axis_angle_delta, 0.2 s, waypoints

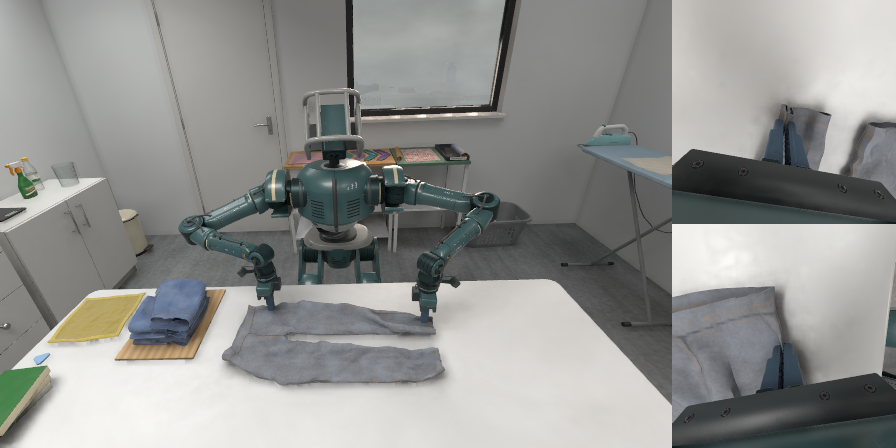R 327 -233 27, -1 1 -100, -100 1 1, 3. L 401 278 26, -1 0 -100, 99 -14 -1, 5. Base. Camera 1217 28 803, -89 -2 -46, -1 100 -4

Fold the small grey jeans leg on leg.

right position: 0.5 -0.1 2.0; rotation: 0.15 -0.16 -0.98 0.5; gripper: 0.4
left position: 0.1 0.0 2.0; rotation: 0.00 0.00 1.00 0.5; gripper: 0.5
base: 0.0 0.0 0.0
